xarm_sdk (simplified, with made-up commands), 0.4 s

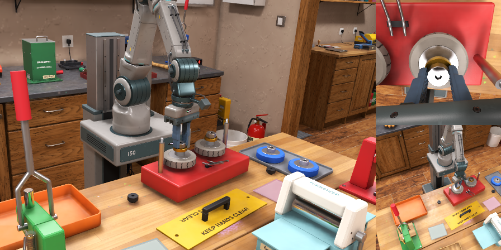R 441 -60 140, 1 1 -100, 20 -98 0, 30. Base. Camera 1319 -788 599, -72 61 -33, 63 77 7
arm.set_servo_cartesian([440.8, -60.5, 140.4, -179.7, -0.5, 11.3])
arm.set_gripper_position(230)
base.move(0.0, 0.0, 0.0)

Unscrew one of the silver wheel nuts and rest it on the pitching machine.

arm.set_servo_cartesian([439.1, -61.8, 140.4, -180.4, -0.3, 58.6])
arm.set_gripper_position(0)
base.move(0.1, 0.0, 0.0)
